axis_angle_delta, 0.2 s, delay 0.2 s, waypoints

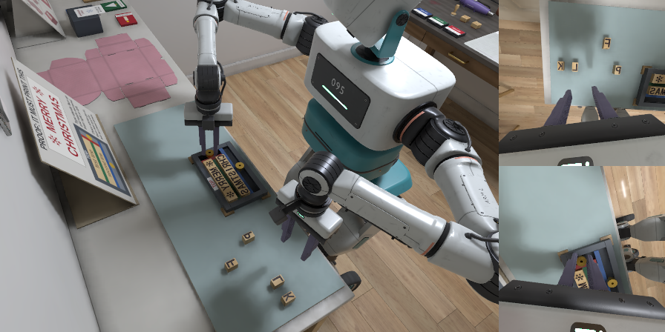R 411 -178 846, 0 0 -100, -91 42 0, 24. L 375 233 911, 0 0 -100, 27 -96 0, 51. Base. Camera 693 503 1626, -35 -56 -75, -88 47 7

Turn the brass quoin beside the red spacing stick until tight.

right position: -0.3 -0.2 0.0; rotation: 0.00 0.00 -1.00 16.9; gripper: 2.9
left position: 0.0 0.0 0.0; rotation: -0.15 -0.18 -0.97 0.5
base: 0.0 0.0 0.0
